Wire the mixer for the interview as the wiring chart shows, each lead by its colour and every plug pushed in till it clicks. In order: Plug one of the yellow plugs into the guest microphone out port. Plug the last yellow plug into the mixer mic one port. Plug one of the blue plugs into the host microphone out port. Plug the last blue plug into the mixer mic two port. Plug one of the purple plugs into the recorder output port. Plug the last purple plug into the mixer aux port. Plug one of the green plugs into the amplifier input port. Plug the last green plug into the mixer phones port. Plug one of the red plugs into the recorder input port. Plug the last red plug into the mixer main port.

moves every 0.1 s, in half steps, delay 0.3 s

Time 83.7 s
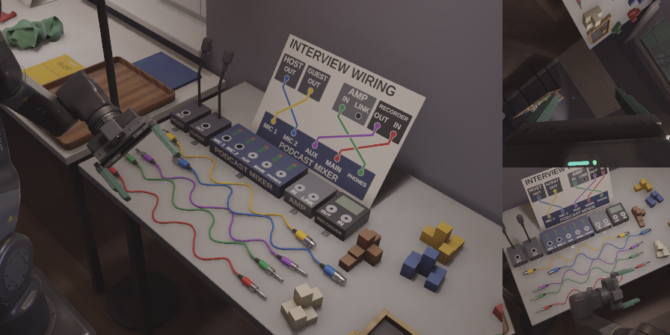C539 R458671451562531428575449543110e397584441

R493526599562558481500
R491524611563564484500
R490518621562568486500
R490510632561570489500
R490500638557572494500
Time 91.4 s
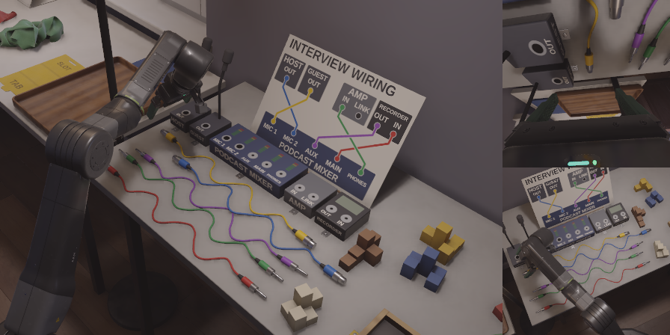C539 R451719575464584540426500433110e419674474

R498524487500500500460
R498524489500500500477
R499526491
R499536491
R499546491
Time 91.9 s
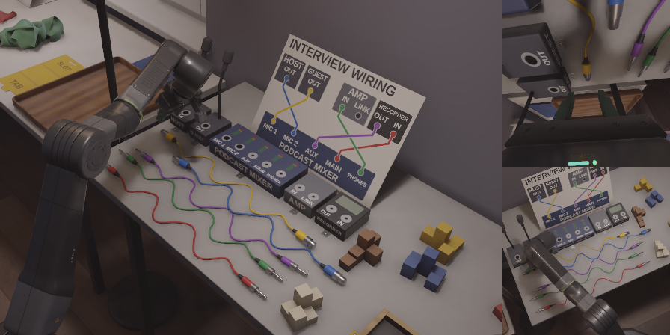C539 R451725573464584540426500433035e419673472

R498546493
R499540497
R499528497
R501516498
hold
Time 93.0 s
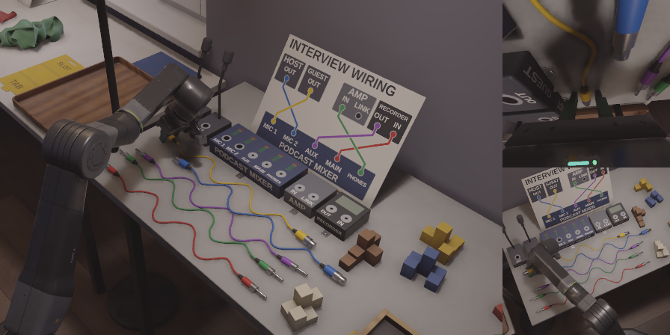C539 R450740571464584540426500433032e419673472

hold
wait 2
R500486500501498498500
R500472500501496496500
R503462499500492487500
R507460498501486479500
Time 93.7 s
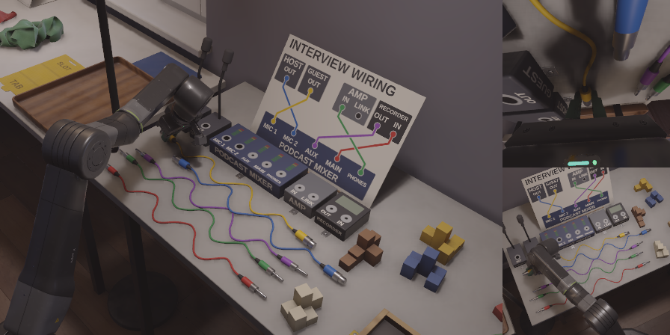C539 R450740571464584540426500433018e419673472

R509464499500482475500
R511468499500480470500
R513472500498478470500
R515472499498478470500
R515476499500478470500
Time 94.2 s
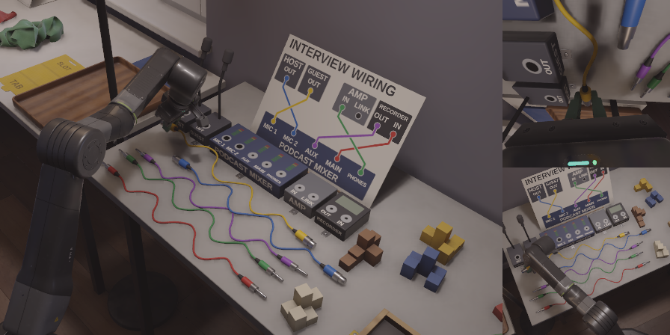C539 R452730571474590536436512424018e417672472

R516476497500478470500
R518480498500480470500
R518482498500480468500
R518484496500478468500
R520484496498478470500
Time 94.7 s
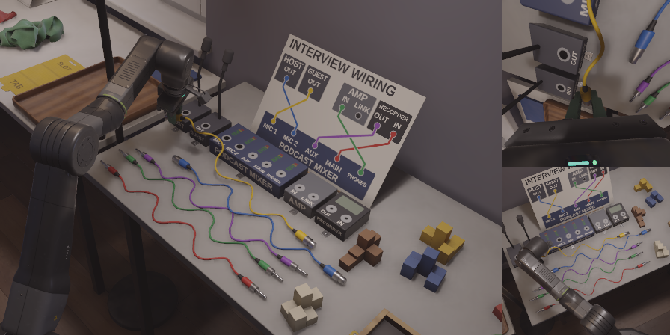C539 R456724571493595531459526413018e413672473

R520486496498480470500
R518488496500480470500
R518488496500478470500
R518490496500478470500
R517490495500478468500
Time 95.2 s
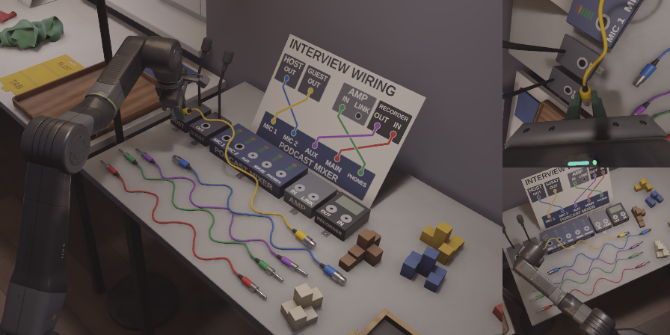C539 R462720571515594531486533407018e410670472

R517490495500478468500
R518494496500480470500
R518494496500480470500
R516494497500478470500
R516496497500478470500
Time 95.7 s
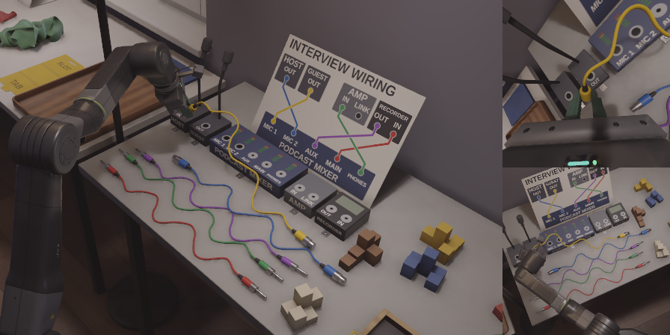C539 R467718570534587536516532407018e406666467

R515498499500480470500
R515498499500480470500
R515500501500478470500
R514502503500478470500
R513504505500478468500
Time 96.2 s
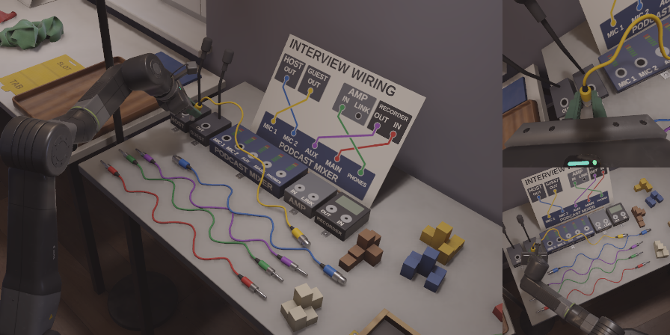C539 R471718570549575543542523412018e404664463

R511506504500480470500
R509508505500482475500
R508508507502484477500
R508510507501488484500
R508510507499492491500
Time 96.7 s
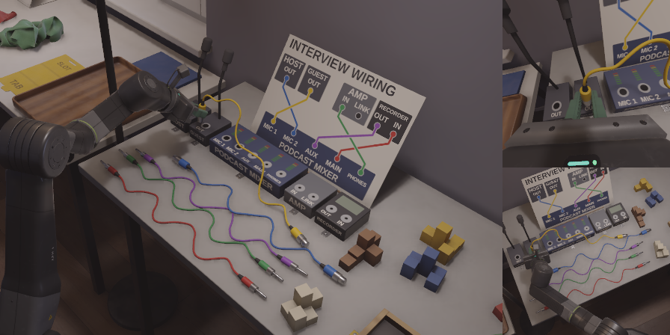C539 R475719572559561554563507423018e404662460

R505504504499496496500
R502500501501500498500
hold
hold
R499506496
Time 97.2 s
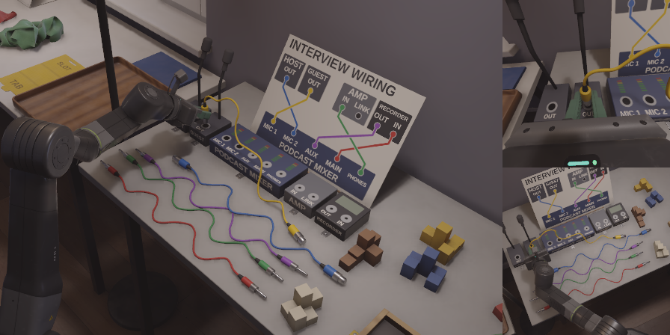C539 R477722574560554559570500429018e405663461

R500514494502500501500
R501516496
R501514498
R499510497
hold
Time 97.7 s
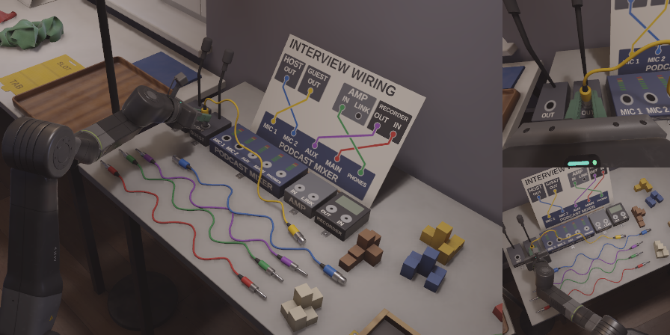C539 R477724574560554559570500428018e406663461

hold
hold
R498512495
R498522495
R498526495
R498530495
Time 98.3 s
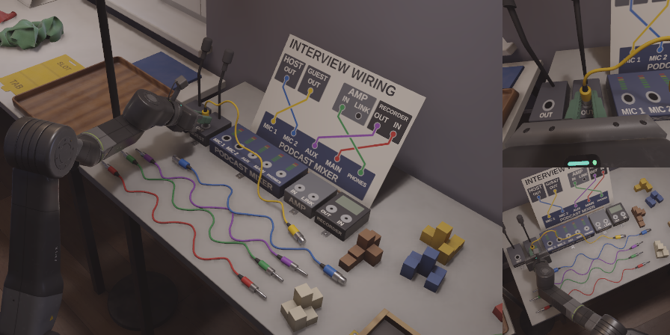C539 R477726574561553559570501428018e406663461

R499530497
hold
R499514496
R499506496
R499500496
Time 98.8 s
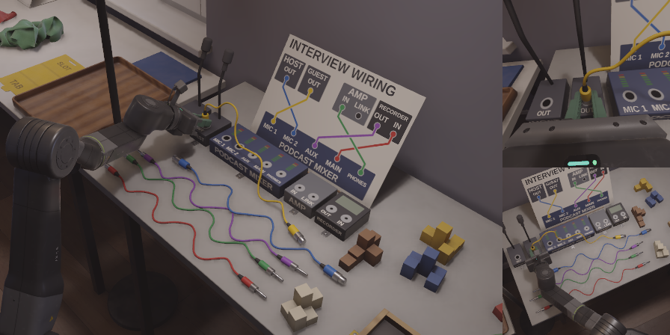C539 R477728574561552560570501428018e407664462

R498494495
R498492495
hold
hold
R499496497
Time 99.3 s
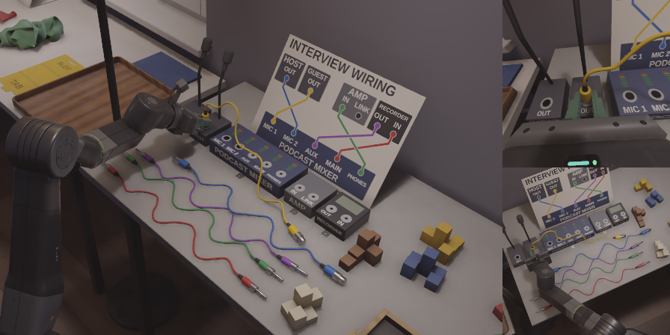C539 R477728574560554559570501428018e407664462

hold
hold
hold
R501498498
hold
hold
hold
R499498497500500500515
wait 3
R501498498
hold
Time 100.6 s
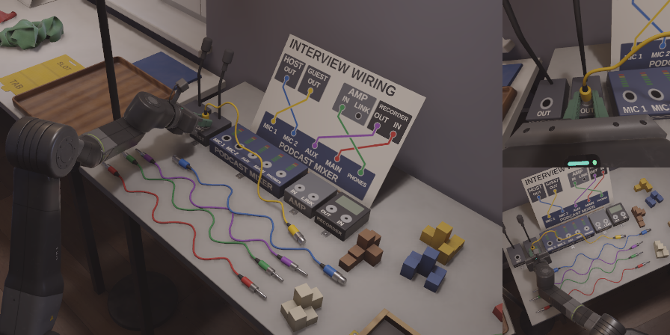C539 R477728574560554559570500428032e407664462

hold
R497496497
R491488489
R484476478
R482464460494496500500
R487462445485490501500
R505470438475486504500
R522484436469484504500
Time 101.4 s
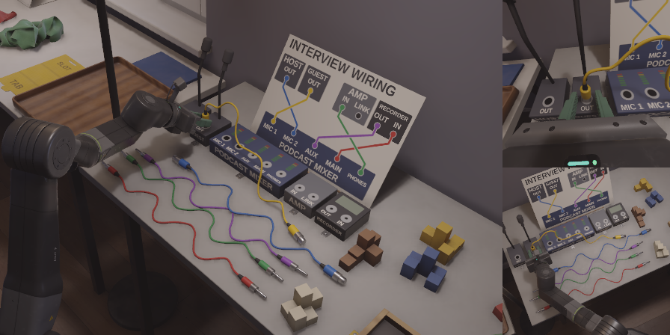C539 R476725572560554559570500428033e405662459

R535492436468480506500
R541496438468480506500
R541498438467480503500
R541500438467480503500
R542498439466482505500
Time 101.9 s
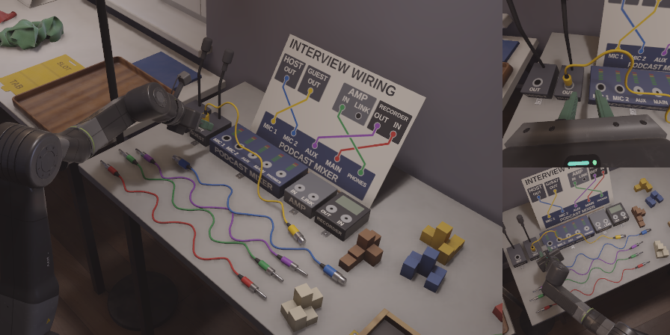C539 R478719556550568553579488440033e404657448

R542498439466482505500
R543500437467480503500
R544498435469480504500
R543498437469482504500
R543500437467482503500
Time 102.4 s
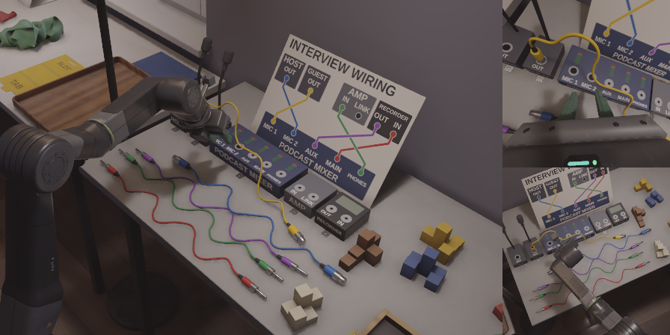C539 R490719539538585538590477462033e409658447

R543500437467482503500
R543500437469482504500
R544500435469482504500
R544500435467480503500
R543500437467480503500
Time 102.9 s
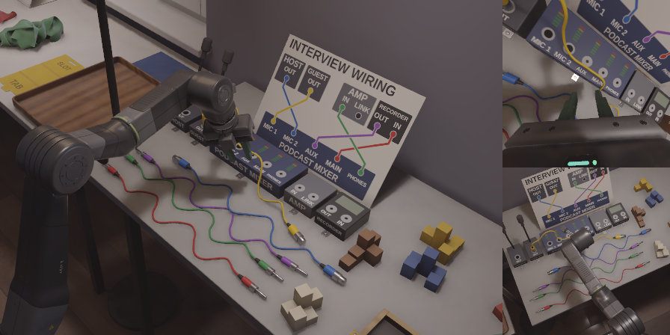C539 R502719522529594517595473487033e417661449

R543502437467482503500
R544502435469482504500
R545502437469482504500
R546502435467482503500
R546502435467480503500
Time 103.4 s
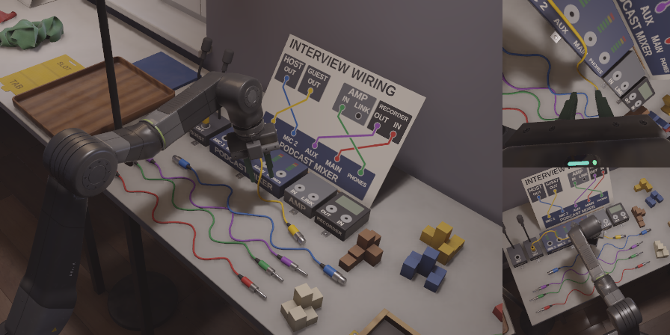C539 R514720504524597492597477513033e427665453

R546506435469480504500
R542512440469482504500
R534520450472484503500
R523526464476486502500
R514524479483490500500
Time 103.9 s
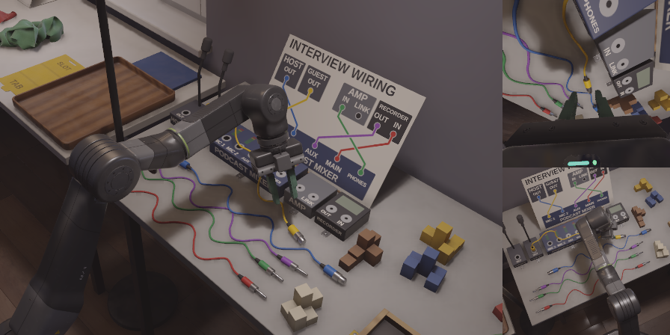C539 R527721486523592468593489536033e436671456

R503520491489494501500
R499510497
R498502499
hold
hold
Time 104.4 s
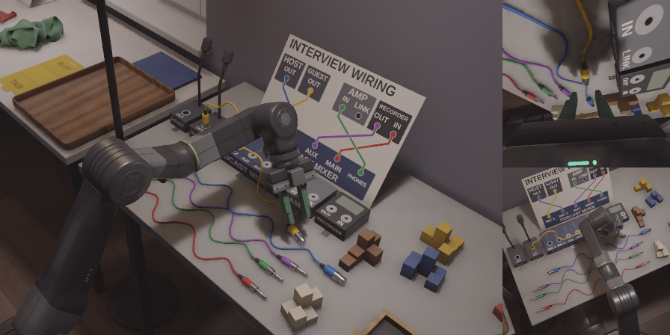C539 R533727478525585454588500548033e440674457

hold
hold
R497498501
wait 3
R497510501
R497524503
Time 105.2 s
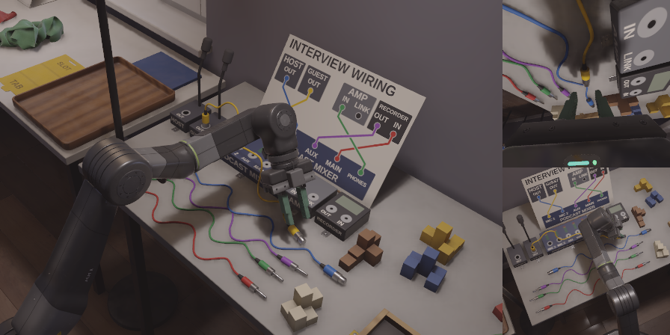C539 R533728478525585453588500548033e440674457

R499536504
R499540502
R500536500
R498528499
R498518499
R498510499
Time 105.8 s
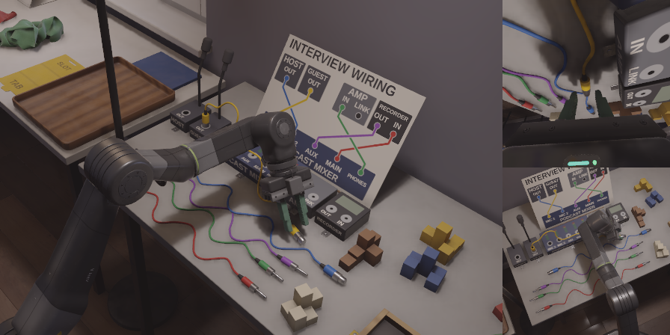C539 R533735479525585453588500548033e441675458

R498504499
hold
hold
R498498499500498500467
hold
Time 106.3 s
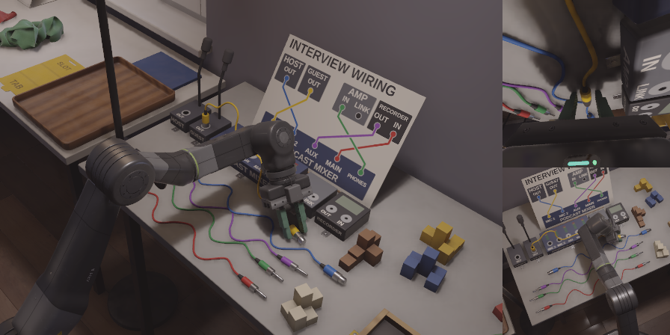C539 R533740479525585453588500548033e441675459

hold
hold
hold
hold
hold
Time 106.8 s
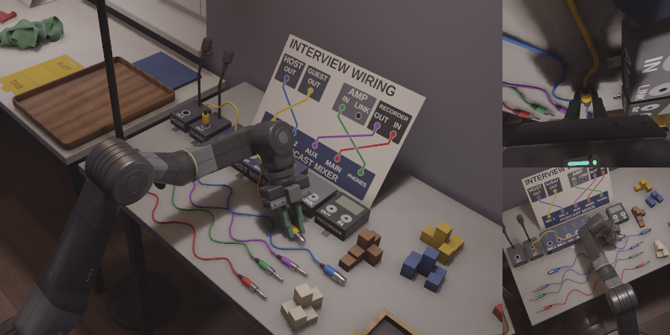C539 R533740479526585453587500549018e441675458

hold
R501484498
R500468500503502499500
R495450507511508498500
R490440516520512496500
R483442530527516497500
R476452545528518497500
R471466553531520496500
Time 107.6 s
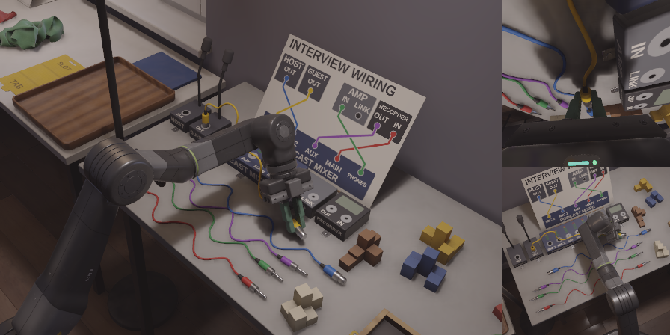C539 R532734480525586456589498546018e440674457

R468478557532520494500
R465484558531518496500
R466488556533518497500
R466490556534520495500
R466488556534520495500
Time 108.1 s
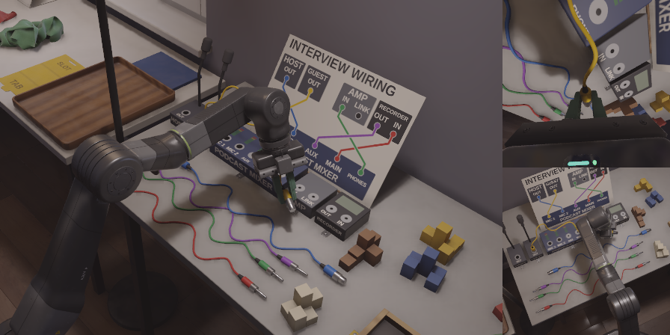C539 R526723492523594476595483527018e435670456

R466488554531518496500
R466488554531518496500
R466490554533518497500
R465488551534518495500
R465490551532520494500
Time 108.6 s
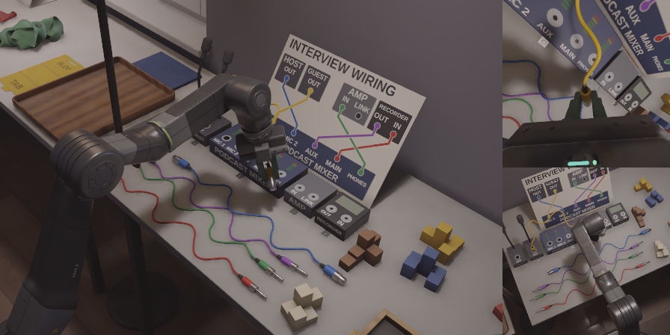C539 R517720508526597501597474503018e428666453

R465490551531520496500
R465490551531518496500
R465490551534518495500
R463490551534518495500
R464490549531518496500
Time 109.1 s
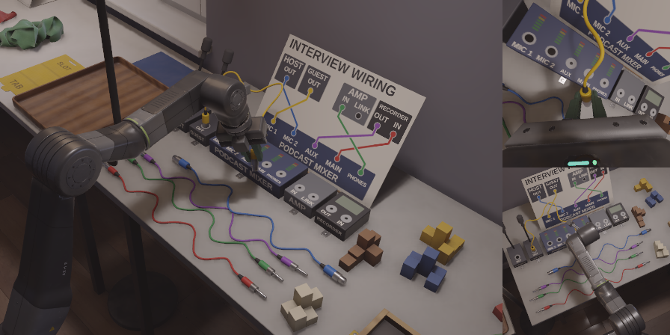C539 R508718523533591524593473477018e419661449

R465490547531518496500
R464494549532520494500
R464494549532520494500
R465496551532518494500
R472500552534518495500
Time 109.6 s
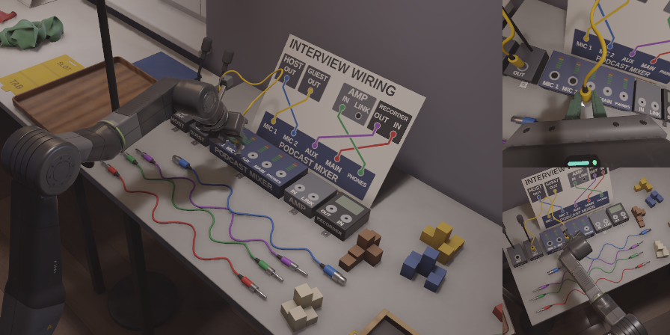C539 R499716537543579543586480453018e411658445

R476506551533518497500
R488512547528518497500
R500518538525514496500
R508518526516508497500
R510516514509504499500
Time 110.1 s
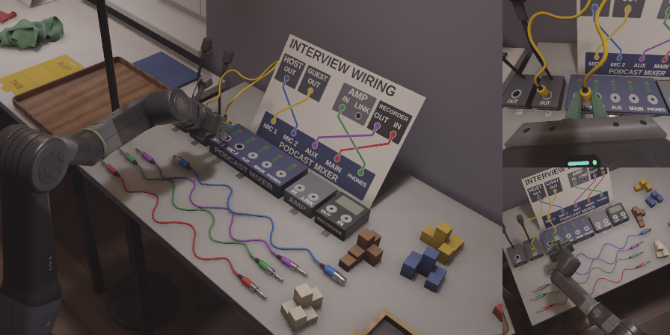C539 R491716552556562555574493433018e406657447

R509506505
hold
R499498497
hold
hold
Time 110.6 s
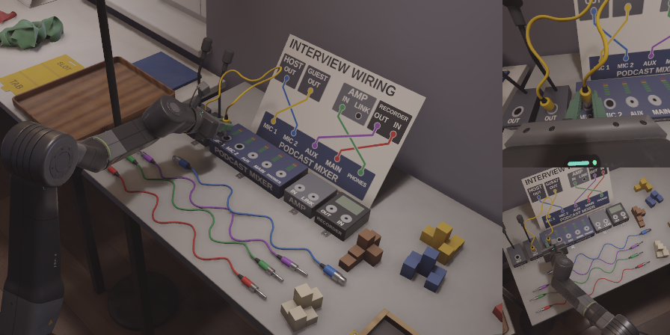C539 R492720559561553558569500428018e409660452

hold
hold
R501504498
R501512498
R499516497
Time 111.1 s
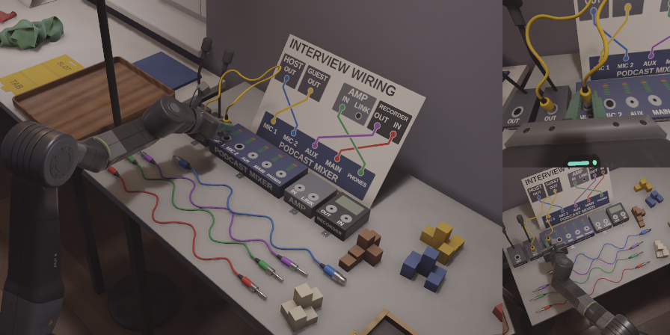C539 R492720559561553558569500428018e409660452

R499516497
R499510497
hold
hold
R499512497
